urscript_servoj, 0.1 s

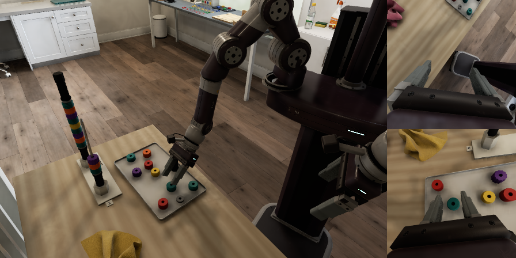R joints 41 32 92 47 143 35 8, 415 -401 67, 66 -13 -74, -20 -98 0, 44. L joints -6 31 -3 117 37 41 77, 420 60 327, -5 -40 -92, -98 -16 12, 94. Torso joints 812. Base. Camera 873 60 763, -63 -49 -60, -61 79 0
servoj([0.7232, 0.5520, 1.5998, 0.8263, 2.5029, 0.6039, 0.1464]) # right
rq_move(135) # right
servoj([-0.1057, 0.5454, -0.0507, 2.0385, 0.6510, 0.7239, 1.3424]) # left
rq_move(0) # left
set_torso([0.812])
set_base([0.000, 0.000, 0.0000])

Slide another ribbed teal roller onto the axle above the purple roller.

servoj([0.7230, 0.5605, 1.5954, 0.8208, 2.5016, 0.6026, 0.1481]) # right
